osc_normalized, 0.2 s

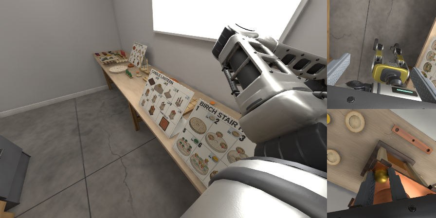R 85 -603 1045, 0 0 -100, 73 69 -1, 25. L 305 152 1414, 0 0 -100, 0 -100 0, 110. Base. Head -35 40. Camera 110 -49 1372, 63 -44 -64, -57 -82 0

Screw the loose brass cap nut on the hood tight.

[0.000, 0.000, 0.000, -0.003, -0.003, -0.653, 1.00, 0.000, 0.000, 0.000, 0.000, 0.000, 0.000, -1.00, 0.000, 0.000, 0.000, 0.000, 0.000]
